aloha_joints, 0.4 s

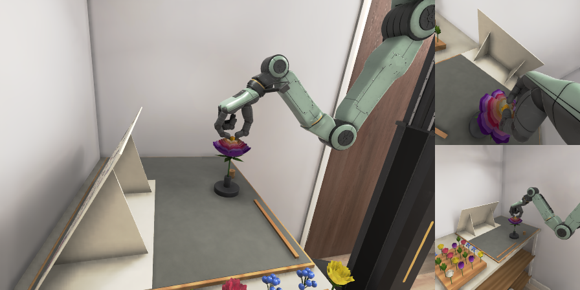R joints -14 16 117 5 -96 -6, 598 169 204, 0 0 -100, 93 38 0, 6, tips 22 38 129, 24 73 131, 8 53 85, -13 49 75. Torso joints 745. Base. Camera 577 836 391, 9 -95 -31, -99 -13 9
[-0.250, 0.281, 2.039, 0.081, -1.680, -0.101, 0.05, 0.022, 0.038, 0.129, 0.024, 0.073, 0.131, 0.008, 0.053, 0.085, -0.013, 0.049, 0.075, 0.745, 0.000, 0.000, 0.000]

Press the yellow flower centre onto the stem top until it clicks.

[-0.250, 0.290, 2.047, 0.081, -1.697, -0.099, 0.05, 0.022, 0.039, 0.128, 0.024, 0.074, 0.130, 0.008, 0.053, 0.088, -0.013, 0.049, 0.079, 0.746, 0.000, 0.000, 0.000]
